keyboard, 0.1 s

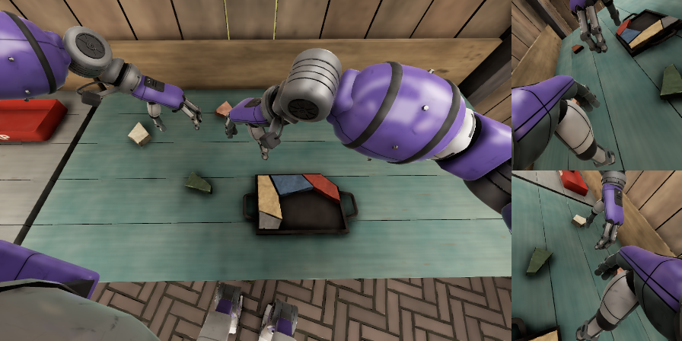R -18 364 285, -1 100 1, -76 -2 64, 86, tips 15 -4 124, 23 97 126, 7 97 125, -10 40 66. L -207 401 374, 2 100 0, -99 2 -15, 73, tips 15 -3 124, 24 -91 125, 6 -91 125, -10 -41 66. Base. Head 15 60. Camera 477, 0 86 50, 100 0 0

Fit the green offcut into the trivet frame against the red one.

R> a23 f7 s10 q4 L> a26 w2 e6
